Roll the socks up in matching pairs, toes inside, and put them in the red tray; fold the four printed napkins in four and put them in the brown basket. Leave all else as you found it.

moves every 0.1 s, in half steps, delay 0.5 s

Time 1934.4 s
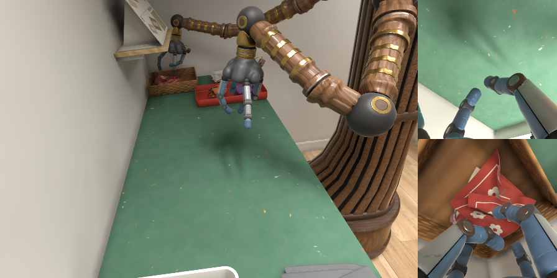C531 R430630684476597498403476491043t500522647i523500680m500584679r478500679e548579665 L513605467482598498598518509016t500506676i639500661m500470679r360500660e590586405

R505532520498500504500
R507536522498500506500
R507534522498500506500
R507534522498500506500
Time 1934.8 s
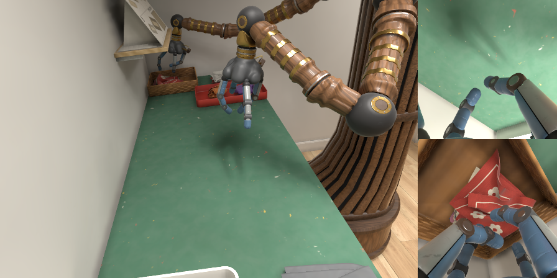C531 R430631685476597498403476491044t500521651i520500679m500584679r480500679e548579665 L513605467482598498598518509016t500506676i639500661m500470679r360500660e590586405

R505532516
R505528508498500502500
R502524500
R502524500498502500500
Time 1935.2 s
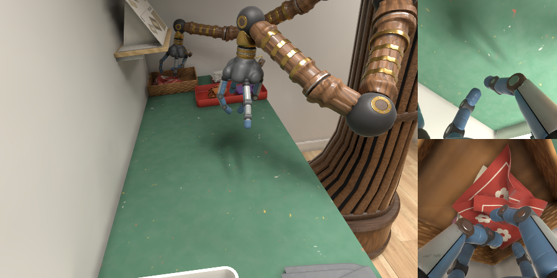C531 R431639689473596496404473491045t500520653i520500679m500584679r480500679e551582666 L513605467482598498598518509016t500506676i639500661m500470679r360500660e590586405

R502518500496500500500
R504510500
R504504498
R502504498
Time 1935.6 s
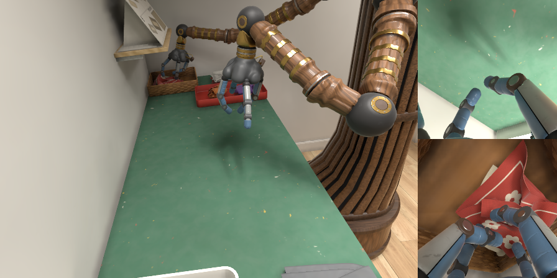C531 R431646692471596495405471491045t500520653i520500679m500584679r480500679e552584666 L513605467482598498598518509016t500506676i639500661m500470679r360500660e591586405

R502504500
R502504500498500500500
R502502498
hold
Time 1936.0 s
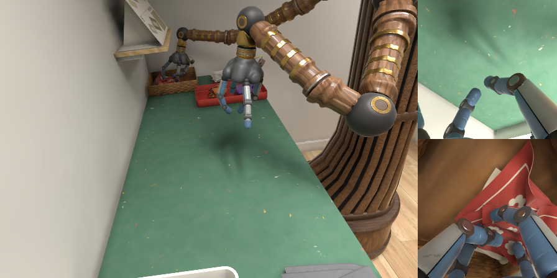C531 R431650692471596493405471492045t500520653i520500679m500584679r480500679e551584665 L513605467482598498598518509016t500506676i639500661m500470679r360500660e590586405

R504500498
hold
hold
hold
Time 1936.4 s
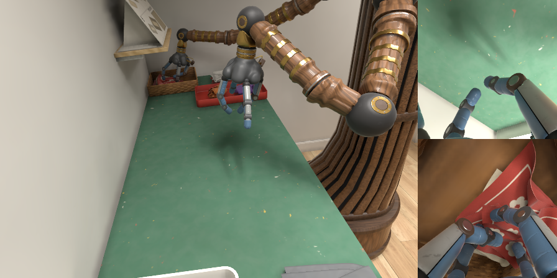C531 R431651692471595492405471492045t500520653i520500679m500584679r480500679e551583665 L513605467482598498598518509016t500506676i639500661m500470679r360500660e590586405

Ri507500500r492500500
hold
Ri507500500
Ri508500500r496500501
Ri509500500
Ri509500501
hold
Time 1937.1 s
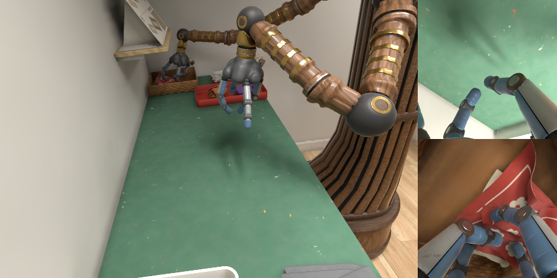C531 R431651692471595492405471492045t500520653i523500678m500584679r476500678e551584665 L513605467482598498598518509016t500506676i639500661m500470679r360500660e590586405

hold
hold
hold
Ri509500500r496500501
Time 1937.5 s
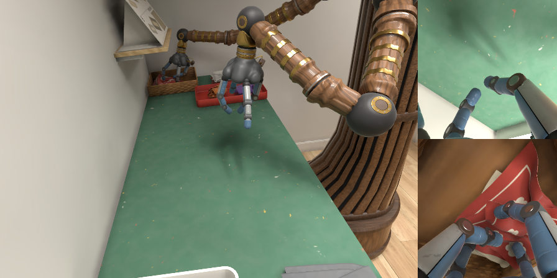C531 R431651692471596492405471492045t500520653i532500678m500584679r475500678e551584665 L513605467482598498598518509016t500506676i639500661m500470679r360500660e590586405

Rt500500499
Ri509500500r496500501
Ri510500501
hold
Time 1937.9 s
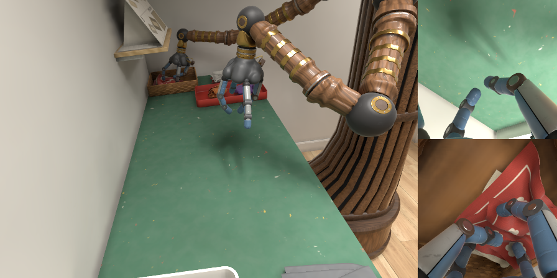C531 R431651692471595492405471492045t500520653i534500678m500584679r475500678e551584665 L513605467482598498598518509016t500506676i639500661m500470679r360500660e590586405

hold
Rt500502496i503500500
Rt500501497
Rt500501497
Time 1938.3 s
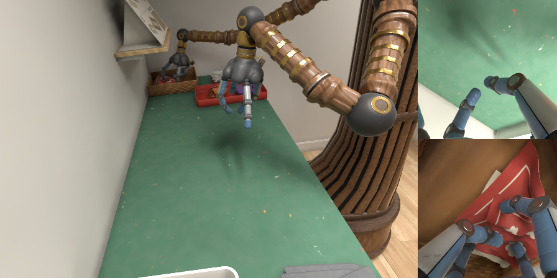C531 R431651692471595492405471492045t500520652i544500679m500584679r473500678e551584665 L513605467482598498598518509016t500506676i639500661m500470679r360500660e590586405

Rt500500498
hold
hold
hold
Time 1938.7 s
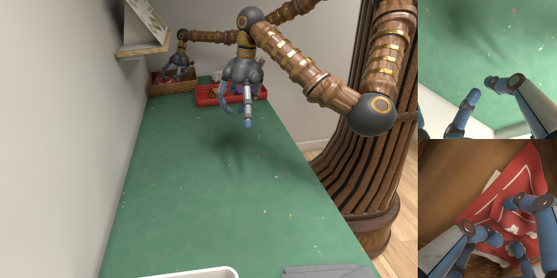C531 R431651692471595492405471492044t500521648i549500679m500584679r473500678e551584665 L513605467482598498598518509016t500506676i639500661m500470679r360500660e590586405

R498498500502496500500t500500501
R496498500504490500500
R494498498506486502500t500500502
R494500498504486502500t500500502
Rt500499503
R502498500502498500500t500499501
Rt500500498
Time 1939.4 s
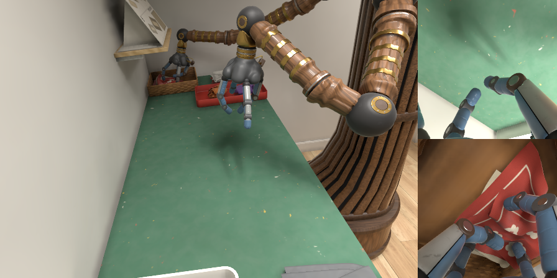C531 R430651692472596492405471490043t500522648i549500679m500584679r472500678e550582665 L513605467482598498598518509016t500506676i639500661m500470679r360500660e590586405

Rt500501497
Rt500501497i512500500r493500501
hold
Ri512500500
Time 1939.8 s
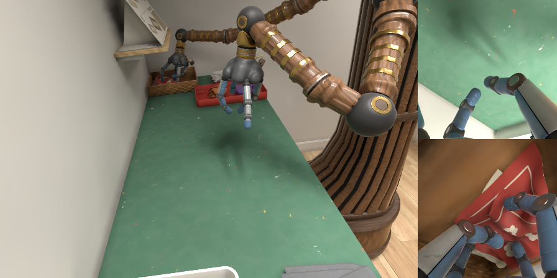C531 R429651692472596493406471482044t500521651i549500679m500584679r472500678e548581664 L513605467482598498598518509016t500506676i639500661m500470679r360500660e590586405

Ri508500500
Rt500500501
hold
Rt500499502
